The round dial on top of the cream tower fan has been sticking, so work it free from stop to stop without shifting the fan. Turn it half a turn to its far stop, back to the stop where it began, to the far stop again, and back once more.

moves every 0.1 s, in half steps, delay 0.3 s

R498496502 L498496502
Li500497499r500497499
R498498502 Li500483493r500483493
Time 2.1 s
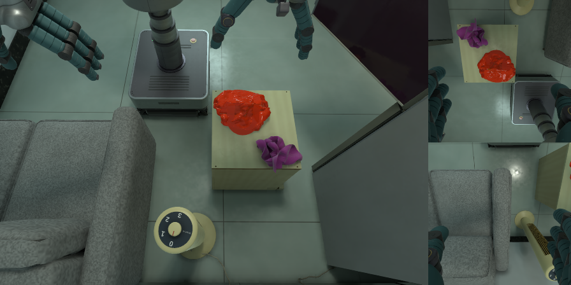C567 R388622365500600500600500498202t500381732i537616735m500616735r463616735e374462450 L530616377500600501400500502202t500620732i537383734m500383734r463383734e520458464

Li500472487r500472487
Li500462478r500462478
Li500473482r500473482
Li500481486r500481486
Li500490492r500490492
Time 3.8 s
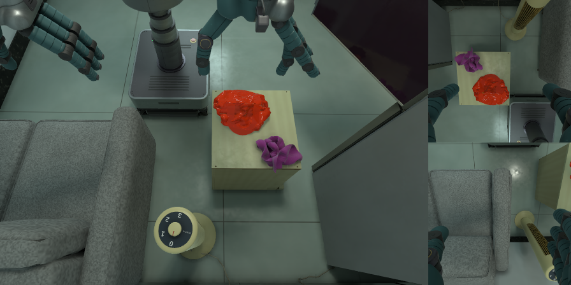C567 R388622365500600500600500498202t500381732i537616735m500616735r463616735e374462450 L517614352500599483400500502167t500602733i537339709m500406735r463339709e513461458

L453492418478498500500t500491500m500512500e477524468
L453492418478498500500t500491500m500512500
L453492418478500500500t500491500m500512500
L453492418478500500500t500491500m500512500
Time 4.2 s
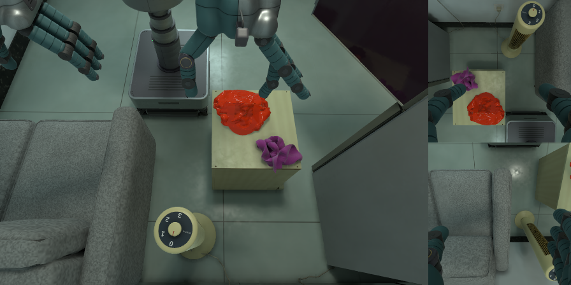C567 R387622365500600500600500498202t500381732i537616735m500616735r463616735e374462450 L507613334500595470400500502144t500593732i537339709m500421734r463339709e508464453

L453494418478500500500t500490500m500512500
L451494419476500501500t500489500m500512500
L453494418476500499500t500489500m500512500
L453494418478500498500t500490500m500512500
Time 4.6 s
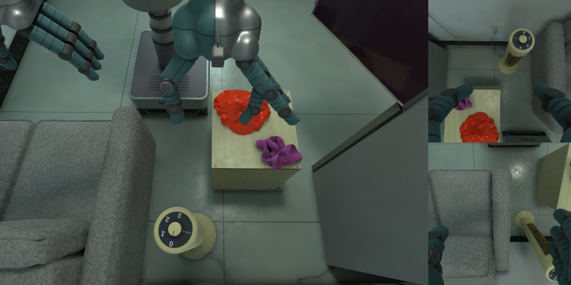C567 R387622365500600500600500498202t500381732i537616735m500616735r463616735e374462450 L498612316499591458400500501120t500584732i537339709m500435734r463339709e503469446

L453494418478498498500t500490500m500512500
L455494420476498501500t500489500m500512500
L455496420476500501500t500488500m500512500
L455496418478500500500t500488500m500505500
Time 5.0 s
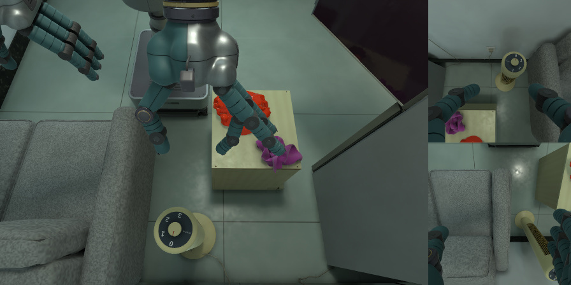C567 R387622365500600500600500498202t500381732i537616735m500616735r463616735e374462450 L488612298499584446400500502094t500572732i537339709m500449735r463339709e494475440

L453496418478500498500t500488500m500505500
L453496418478498498500t500488500m500503500
L464496441482498500500t500488500
L483496474488500499500t500488500m500502500
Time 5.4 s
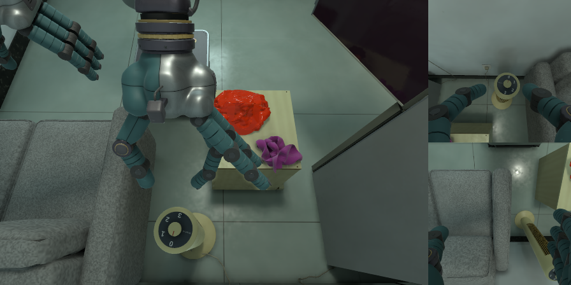C567 R387622365500600500600500498202t500381732i537616735m500616735r463616735e374462450 L478612280499576435400500501070t500559732i537339709m500461734r463339709e486485433

Lt500488500
L503492506t500494498i500499499m500510497r500499499
L500494504t500498500i500497497m500501500r500497497
Lt500497499i500497497m500503499r500497497
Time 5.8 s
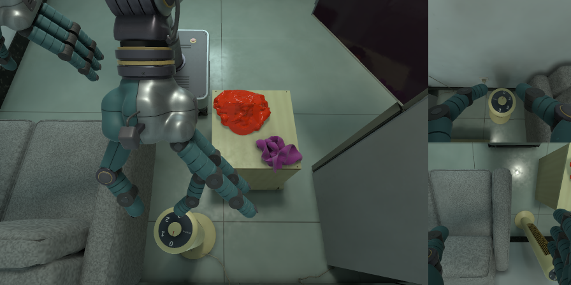C567 R387622365500600500600500498202t500381732i537616735m500616735r463616735e374462450 L473612269499570429400500501053t500545732i537339709m500464734r463339709e478493428

Lt500489498i500501500m500511497r500501500
L502494502t500498500i500496496m500497501r500496496
Lt500500501i500494494m500494502r500494494
Li500492493r500492493
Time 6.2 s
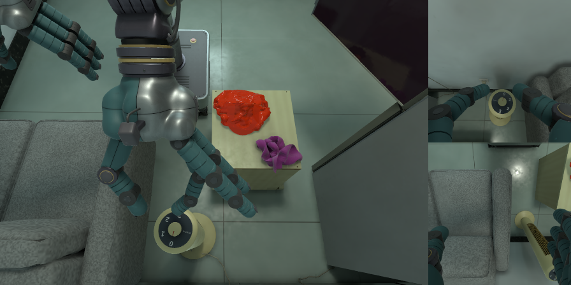C567 R387622365500600500600500498202t500381732i537616735m500616735r463616735e374462450 L473612269499570428400500501044t500540731i537340710m500468733r463340710e477493428

L500496504i500496496r500496496
Li500496496r500496496
Li500494495r500494495
R498502502e501516492 L498502502i500496496r500496496e503522494
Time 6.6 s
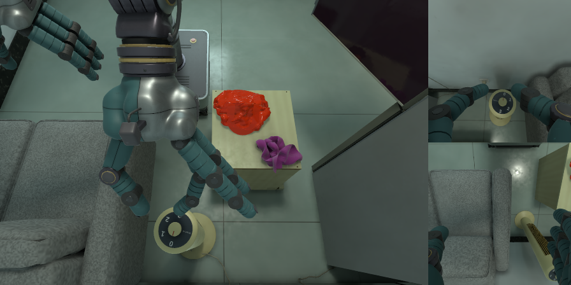C567 R387622365500600500600500498202t500381732i537616735m500616735r463616735e374462450 L473611269499570428400500501044t500538732i537340711m500465735r463340711e477492428

R498512504e501526492 L498512504i500494494r500494494e503532494
R500524504e501538492 L500524504i500495495r500495495e501542494
R500534502e501546492 L500532502i500494494r500494494e501552494
R500542502e501554490 L498540502e501558492
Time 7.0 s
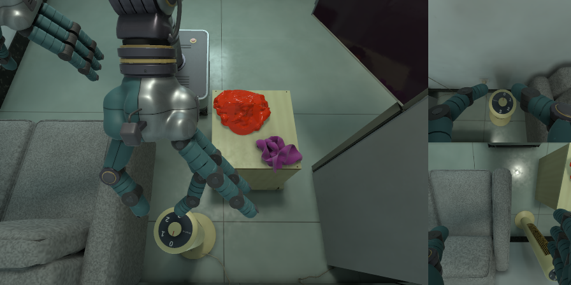C567 R387622365500600500600500498202t500381732i537616735m500616735r463616735e374462450 L473612269499570428400500501045t500538732i537341711m500464735r463341711e478493428

R500550502e501558488 L498550502i500494494r500494494e499564492
R500548502e501556488 L500548502i500494494r500494494e499562492
R498542502e501552490 L500542502e501558492
R498534502e501548494 L498534504e501552494
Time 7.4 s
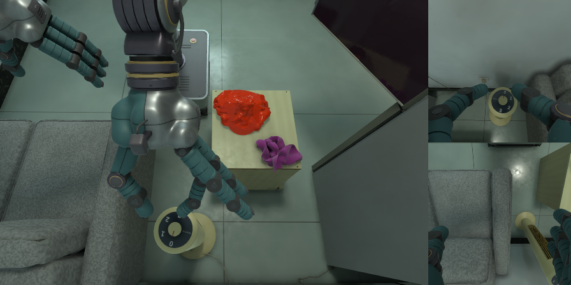C567 R387631365500600500600500498202t500381732i537616735m500616735r463616735e374470449 L473621269499570428400500501045t500538732i537342712m500464735r463342712e478500428

R500534504e501550494 L498534504i500493494r500493494e501554494
R500538504e501552492 L498538504e501558494
R500542502e501554492 L500542502e501560494
R500544500e501554492 L500542502e501560494
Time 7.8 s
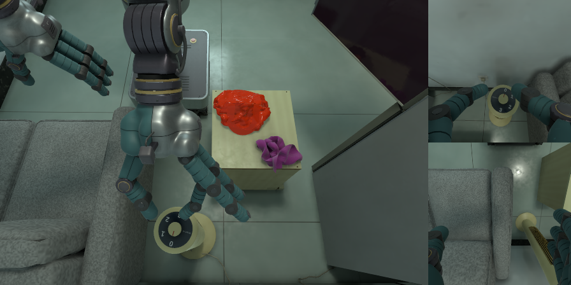C567 R387641365500600500600500498202t500381732i537616735m500616735r463616735e374479449 L473630269499569428400500501045t500538732i537342712m500464735r463342713e478510428

R500540502e501552492 L500538502e501558494
R500538502e501550492 L498538504e501556494
R498534502e501548494 L498534504e501554494
R498538502e501550492 L500536504e501556494
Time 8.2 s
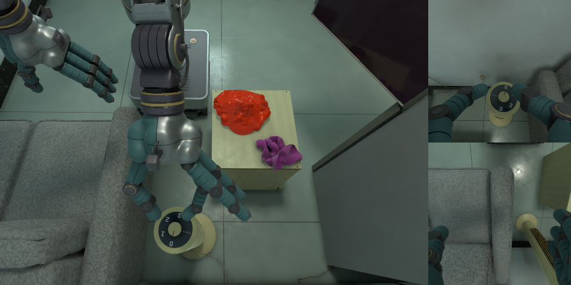C567 R387650365500600500600500498202t500381732i537616735m500616735r463616735e374488449 L473640269499570428400500501045t500538732i537336707m500464735r463336707e478519428

R500538502e499550492 L500538502e501556494
R500536502e499550494 L500536502e501556494
R500538502e501552494 L498538502e501558494
R500540504e501552494 L498538502e501558494
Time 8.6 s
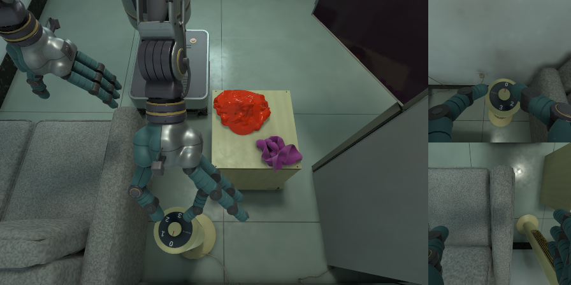C567 R387659365500600500600500498202t500381732i537616735m500616735r463616735e374497449 L473648269499570428400500501045t500538732i537336707m500464735r463336707e478528428

R500540502e501552492 L498540502e501558494
R500538502e501550492 L500538502e501556494
R498536502e501550494 L500536504e502554496
R498530502e500548496 L500528504e504550498
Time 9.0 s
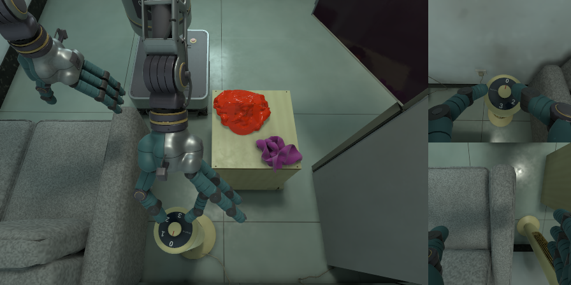C567 R387668365500600500600500498202t500381732i537616735m500616735r463616735e374506449 L473657269499570428400500501045t500538732i537336706m500464735r463336707e478537428

R500520502e500538498 L500518502e504542498
R500508502e501524494 L498506502e502528496
Le501518494
hold
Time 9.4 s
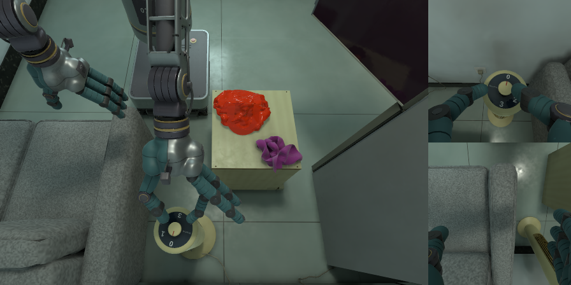C567 R387675365500600500600500498202t500381732i537616735m500616735r463616735e374515449 L473665269499570428400500501045t500538732i537336706m500464735r463336707e478545428

L500498502
hold
hold
L494508497500488500500
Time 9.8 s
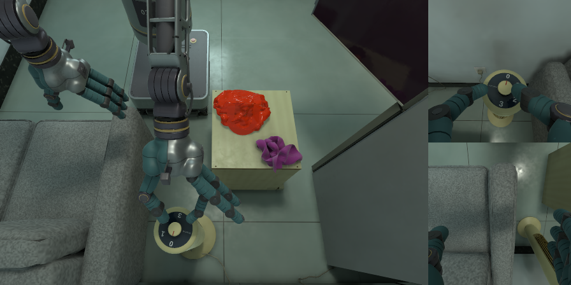C567 R387676365500600500600500498202t500381732i537616735m500616735r463616735e374516450 L473666269499570428400500501045t500538732i537336706m500464735r463336707e478547428

L485522488498472500500e390548483
L472530479496462498500
L475528476494456497500
R500498502 L476526480493454495500
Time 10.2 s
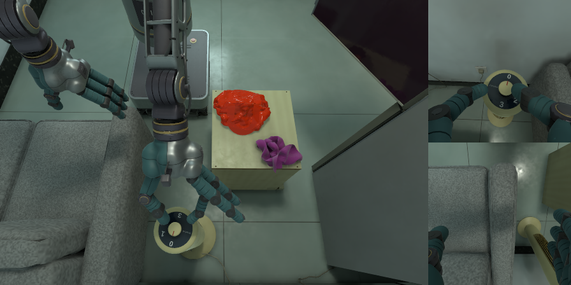C567 R387676365500600500600500498202t500381732i537616735m500616735r463616735e374517450 L472667268502570429400499496046t500538732i537335706m500464735r463335706e475548428

L476524486493458495500
R500496502 L479522490491462493500
R500496502 L485518495493472493500
L488514499493482495500
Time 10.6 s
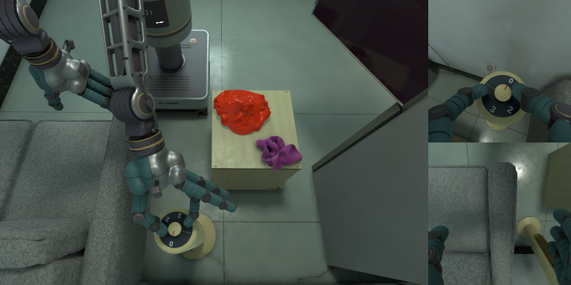C567 R388676365500600500600500499202t500381732i537616735m500616735r463616735e374516450 L470674264524569432406499466046t500538732i537335706m500464735r463335706e449563425

hold
L504500504
L506496503498500498500
R502496502
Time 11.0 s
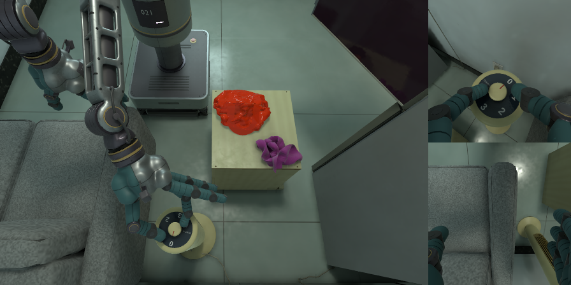C567 R387676365500600500600500498202t500381732i537616735m500616735r463616735e374516450 L467678262538566435414500450046t500538732i537335706m500464735r463335706e436581425

hold
R498498502 L504500502
L508502503t500499500m500501500
L508504503t500495500m500505500
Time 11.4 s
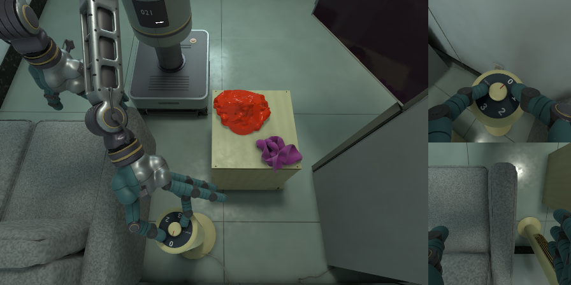C567 R387676365500600500600500498202t500381732i537616735m500616735r463616735e374516450 L468678262538565435414500449046t500538732i537335706m500464735r463335706e435583425

R502496502 L504504504
Lt500495500m500505500
Lt500495500m500505500
Lt500495500m500505500
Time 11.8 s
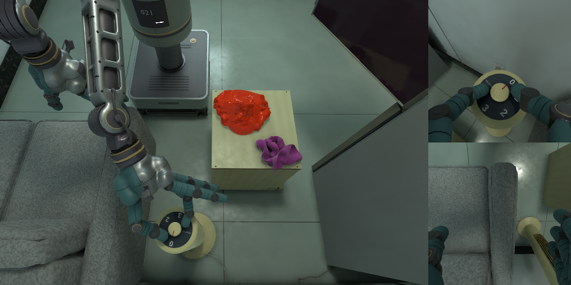C567 R387676365500600500600500498202t500381732i537616735m500616735r463616735e374517450 L469679262538565435414500450041t500536732i537335706m500467735r463335706e435583425

L502496504t500499500m500505500
Lt500496499i500501501m500506498r500501501
Lt500491497i500506505m500514495r500506505
L504498502502510502500t500485494i500511509m500522491r500511509
L506500503506524501500t500484494i500511509m500523491r500511509
L509500505506534503500t500483494i500510508m500524491r500510508
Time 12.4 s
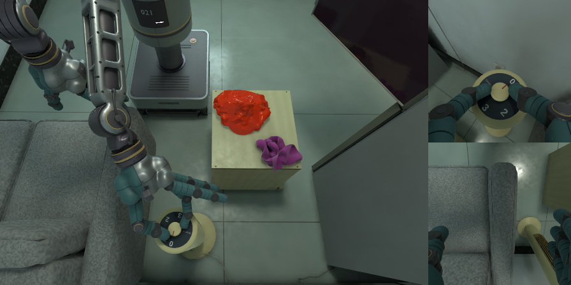C567 R387676365500600500600500498202t500381732i537616735m500616735r463616735e374516450 L469680263538565435414500450032t500532732i537335706m500472735r463336706e435583425

R502496502 L511502507506538503500i500510507m500524491r500510507
L511502507508540503500i500511507r500511507
L509502505508540503500i500511507r500511507
L509502505506538503500i500511507r500511507
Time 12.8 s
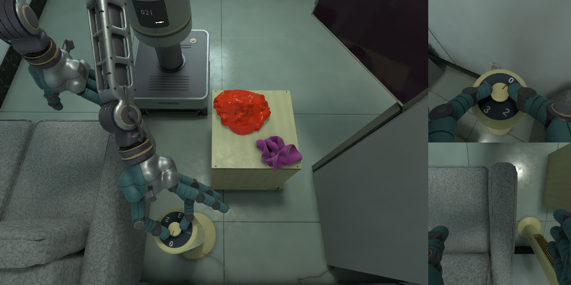C567 R387676365500600500600500498202t500381732i537616735m500616735r463616735e374517450 L469680262529567432407501462029t500531731i537347716m500473734r463347716e440575425

L509504505504540504500i500511506r500511506
R500496502 L509504505504540504500i500509505r500509505
L509504505504540504500
L507504505502540504500i500506503r500506503
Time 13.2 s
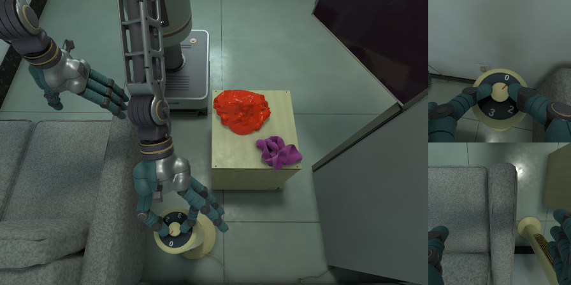C567 R387676365500600500600500498202t500381732i537616735m500616735r463616735e374517450 L469680262509569429401502489029t500531731i537361725m500473734r463361725e461564423

R498498502 L507504505500542504500
L506504503496542504500
L506502503495542507500t500486495i500503501m500523491r500502501
L506500503495540507500t500494498i500501500m500510497r500501500
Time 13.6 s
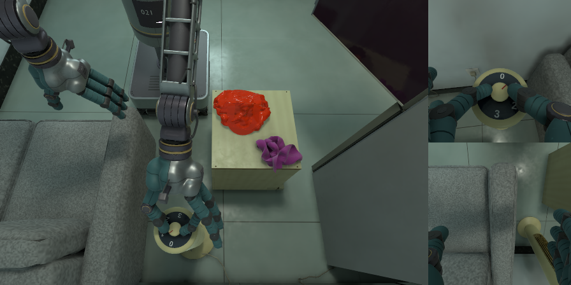C567 R387676365500600500600500498202t500381732i537616735m500616735r463616735e374516450 L469680262490570430401502516029t500530731i537370730m500473734r463370730e489566422

L506498501495540509500t500501500i500498499m500501500r500499499
L506496501495530509500m500499500r500498499
L504496504495514507500t500502500m500499500
Lt500502500m500498500
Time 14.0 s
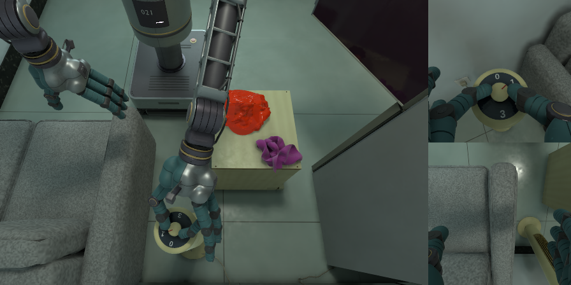C567 R387676365500600500600500498202t500381732i537616735m500616735r463616735e374516450 L469680262470569434410502543029t500530731i537374732m500472734r463374732e511581424

R498496502 Lt500503500m500496500
L500494502t500506500i500483490m500494500r500483490
Lt500507500i500478487r500478487
R500498502 Lt500504500i500478487r500472482
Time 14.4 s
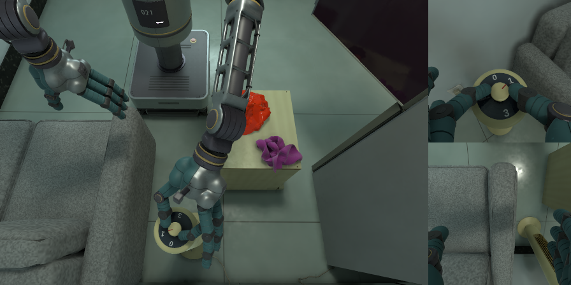C567 R387676365500600500600500499202t500381732i537616735m500616735r463616735e374516450 L470679262459566437416500555034t500533732i537372731m500471735r463371731e516591425

Lt500501500i500481486r500481486
Li500486489r500487490
R498496502 Li500490491r500494495
L496494504500494500500i500494495
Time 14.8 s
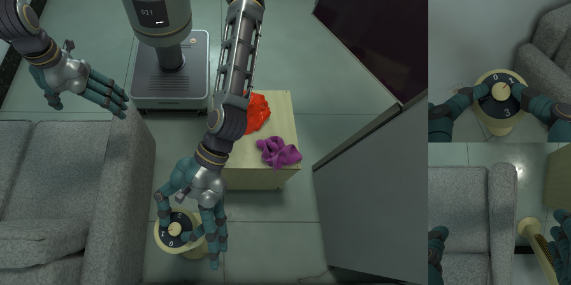C567 R387676365500600500600500498202t500381732i537616735m500616735r463616735e374516450 L470679262459566437416500555046t500539732i537351719m500465735r463350718e516591425

L492494505504480498500
L489492507506470497500r500498498
L489490507506464495500
R496498502 L495492507506462495500
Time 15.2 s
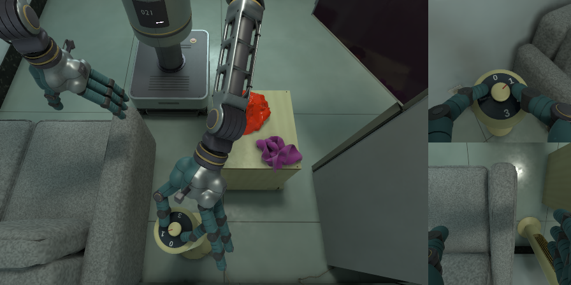C567 R388676365500600500600500498202t500381732i537616735m500616735r463616735e374516450 L470679262460566436415500553046t500539732i537337708m500465735r463338709e516590425

L492494503506462495500
L494494503506462495500
L494492501506462495500
R500496502 L494490501504462496500
